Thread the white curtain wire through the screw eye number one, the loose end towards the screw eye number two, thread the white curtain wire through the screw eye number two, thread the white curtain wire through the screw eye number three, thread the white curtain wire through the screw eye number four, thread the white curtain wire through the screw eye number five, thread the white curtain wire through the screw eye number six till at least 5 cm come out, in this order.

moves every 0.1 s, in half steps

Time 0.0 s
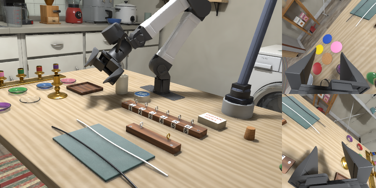C518 R463553456450548428422438514075 L561539341430564467509554584075

R500500500500500500495
R500498500
R499496497502498501494
R498492495504494505500
R498488492510490508496
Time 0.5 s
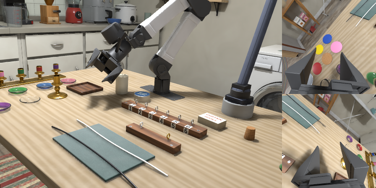C518 R463552456451548428423437511060 L561539341430564467509554584075

R499480486516484513500
R500474479523476517495
R500470475529466523500
R500472470533460527495
R501480469536456531500
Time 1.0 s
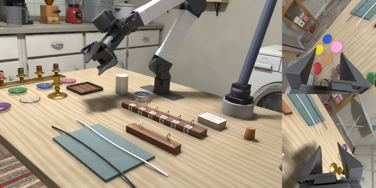C518 R463547451459555427434427482050 L561539341430564467509554584075

R501488469537452532496
R501496469536450534500
R501500469535448533495
R503502470533448532500
R500504470531448531496
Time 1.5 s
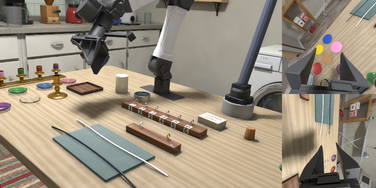C518 R464546443473567431478426436037 L561539341430564467509554584075

R500506470529446530500
R500506470528446529495
R500506470528444529500
R501508469526442528496
R501510469525442530500
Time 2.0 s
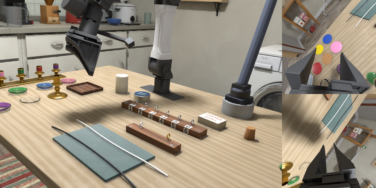C518 R464547435487577438530443423028 L561539341430564467509554584075

R502510471523442529495
R502510471522440526500
R501510469521438525500
R503512470519438524500
R504514472519438524500
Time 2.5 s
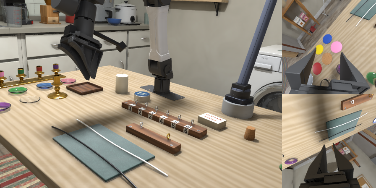C518 R465550428498585448576467444023 L561539341430564467509554584075

R501520473518438521500
R499524472516436520500
R501530473516436520500
R501536473515434519500
R503540474513436518500
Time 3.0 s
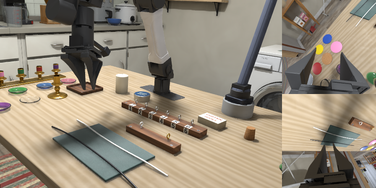C518 R465556422508591460599487490023 L561539341430564467509554584075

R503544474514434517500
R504546475512434516500
R503548474511436513500
R502546476509440512500
R500540475508444511500
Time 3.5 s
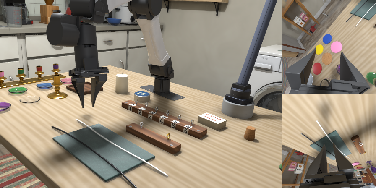C518 R466566416514595473593497538023 L561539341430564467509554584075

R499532481507456508500
R499524486506468506500
R499516490505480503500
R499510493
R499504497500496500500
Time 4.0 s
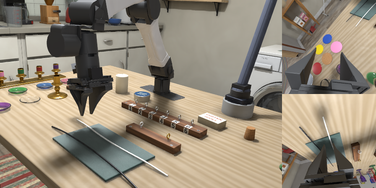C518 R465570413515597480581500559023 L561539341430564467509554584075

R500500500
R501498498498500499500
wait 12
R507516495501496498500
R514532492501494498500
R517546489500492496500
